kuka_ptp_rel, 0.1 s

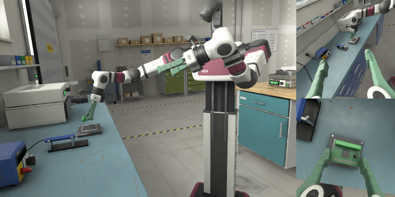R joints 28 63 54 -133 77 -158, 482 -581 93, 26 -27 -93, -72 -70 0, 79. L joints 66 3 78 72 -90 -45, 563 -83 329, 2 -93 -38, -99 4 -16, 100. Torso joints 793. Camera 1271 217 382, -86 -47 -20, -47 88 -6

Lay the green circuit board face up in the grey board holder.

R: PTP_REL {A1 -0.54, A2 -0.47, A3 -0.51, A4 0.07, A5 -1.07, A6 -0.74}
R: GRIP(73.0)
